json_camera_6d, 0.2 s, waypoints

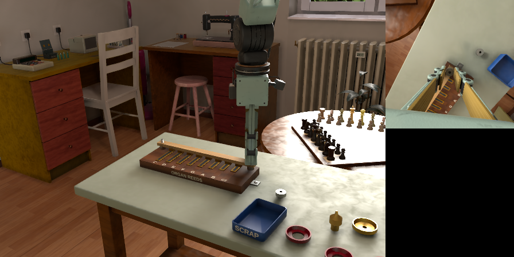R 166 73 1121, 4 93 37, -13 37 -92, 30. Base. Camera 1326, -4 -93 -37
{"arm": {"position": [0.166, 0.073, 1.121], "rotation": [0.991, 0.009, -0.132, -0.125, 0.374, -0.919], "gripper": 0.030}, "base": [0.000, 0.000, 0.000]}

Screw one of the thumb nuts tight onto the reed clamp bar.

{"arm": {"position": [0.166, 0.072, 1.120], "rotation": [0.989, 0.016, -0.145, -0.140, 0.373, -0.917], "gripper": 0.035}, "base": [0.000, 0.000, 0.000]}
